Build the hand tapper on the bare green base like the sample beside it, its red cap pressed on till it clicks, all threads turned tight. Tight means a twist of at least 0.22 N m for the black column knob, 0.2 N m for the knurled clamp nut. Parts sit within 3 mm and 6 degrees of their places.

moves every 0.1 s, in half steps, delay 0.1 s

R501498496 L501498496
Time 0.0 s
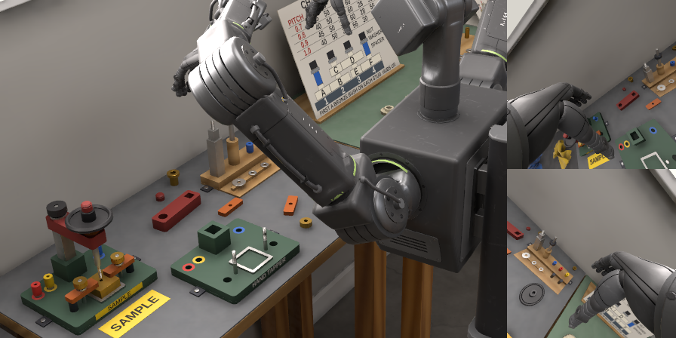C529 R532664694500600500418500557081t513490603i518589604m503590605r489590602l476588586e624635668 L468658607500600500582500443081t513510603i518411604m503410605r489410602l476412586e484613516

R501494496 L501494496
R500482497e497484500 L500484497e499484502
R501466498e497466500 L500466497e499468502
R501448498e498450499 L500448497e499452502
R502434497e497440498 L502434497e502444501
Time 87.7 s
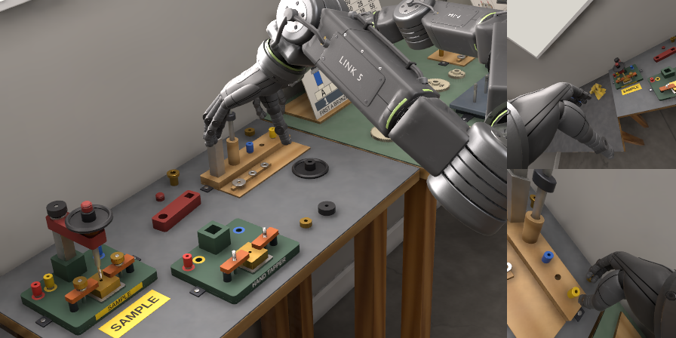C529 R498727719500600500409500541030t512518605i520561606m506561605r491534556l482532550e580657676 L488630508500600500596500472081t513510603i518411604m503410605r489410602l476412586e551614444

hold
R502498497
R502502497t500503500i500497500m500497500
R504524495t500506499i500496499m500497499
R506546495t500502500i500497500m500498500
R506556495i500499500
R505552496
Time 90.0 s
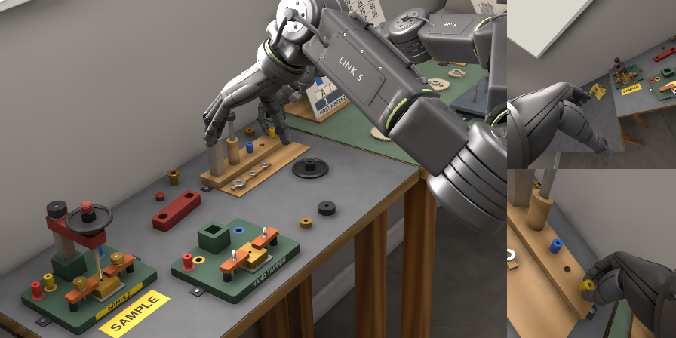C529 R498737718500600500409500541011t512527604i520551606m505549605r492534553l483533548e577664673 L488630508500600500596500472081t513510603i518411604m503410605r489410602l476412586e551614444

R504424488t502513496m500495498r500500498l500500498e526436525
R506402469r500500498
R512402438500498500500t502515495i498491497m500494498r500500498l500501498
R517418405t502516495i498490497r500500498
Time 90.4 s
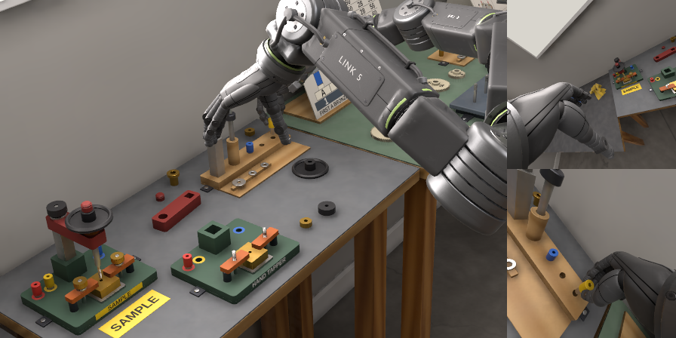C529 R498728717500600500409500541011t512527604i520551606m505549605r492534551l482533545e581655676 L488630508500600500596500472081t513510603i518411604m503410605r489410602l476412586e551614444

R519444376498496499500r500501498e560444523
R514466360500494500500t503516495m499493497l500501499
R502480353r500501499
R487488352
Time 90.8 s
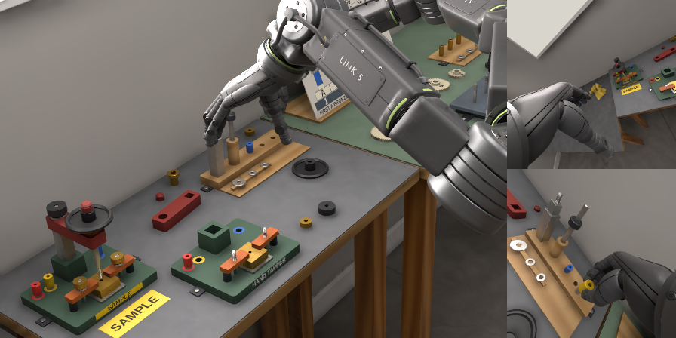C529 R500718701500600500408500539010t512527604i520551606m505549605r492535548l482534544e590645681 L488630508500600500596500472081t513510603i518411604m503410605r489410602l476412586e551614444

R474492352497496500500
R463492354497496500500
R454492356497494500500i498489496r500501499l500501499e434496475
R448494360500494500500e424492467
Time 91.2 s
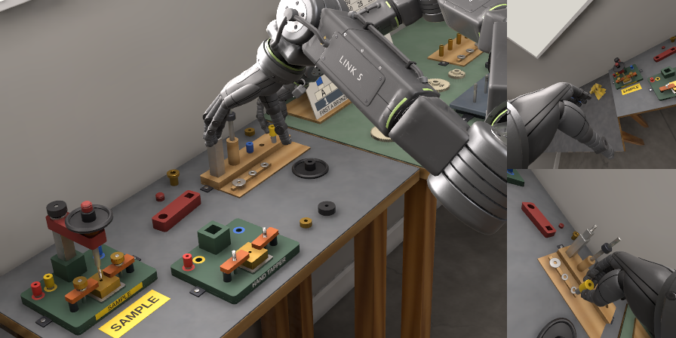C529 R497716678500600500407500537010t512527604i520551606m504549605r492535548l482534543e588644680 L488630508500600500596500472081t513510603i518411604m503410605r489410602l476412586e551614444

R444492362500494500500e413496459
R443494364500494500500e411496452
R439494365499494502500e407502444
R436492366499494502500e407502437
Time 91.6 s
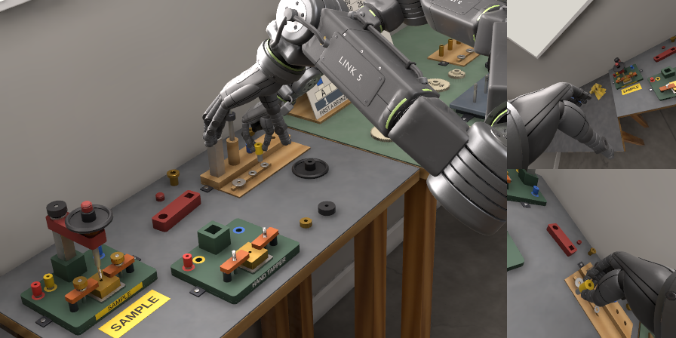C529 R488715656500600500406500535010t512527604i520550606m504549605r492536547l482535542e576643674 L488630508500600500596500472081t513510603i518411604m503410605r489410602l476412586e551614444

R435492367e405506427
R435492367500494500500e409506421
R434494369e413508413
R434496369500494500500e418512407
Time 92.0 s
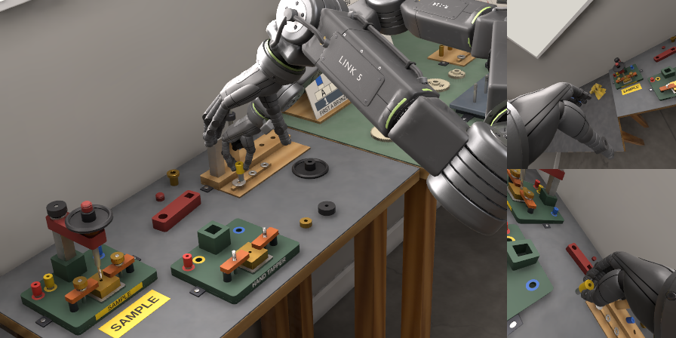C529 R477714635500600500405500532010t512527604i520550606m504549605r492536547l482535542e561643664 L488630508500600500596500472081t513510603i518411604m503410605r489410602l476412586e551613444

R434500369499494502500e421516399
R434508372499494502500e425524390
R436524373e433536383
R440540381499496502500e441544377
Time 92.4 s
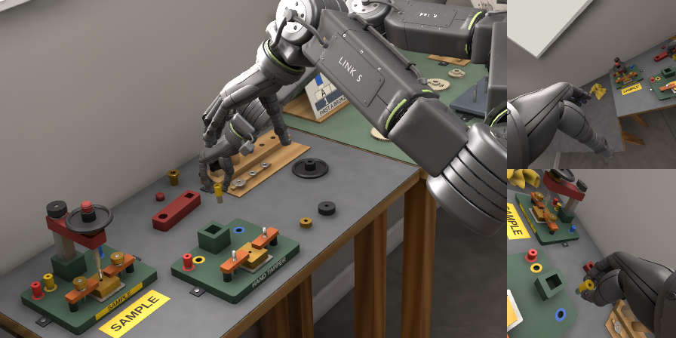C529 R466715614501600500404501529010t512527604i520550606m504549605r492536547l482535542e548645648 L488630508500600500596500472081t513510603i518411604m503410605r489410602l476412586e551614444

R451562402
R463572429
R482570458
R492556481
